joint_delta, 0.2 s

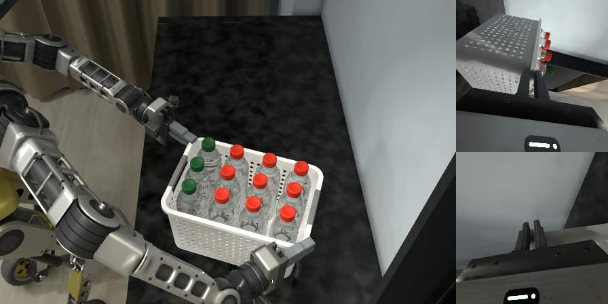R joints 52 103 -104 64 -107 -53 129, 333 -766 965, 97 -23 -2, -2 0 -100, 10. L joints 63 -19 -89 65 58 -1 95, 363 -390 965, 10 -99 -5, 1 -5 100, 10. Torso joints 367. Camera -133 -981 1869, 46 43 -78, 69 -72 1

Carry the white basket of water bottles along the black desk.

R508521531557509531464490 L508527504528504520503490 T502
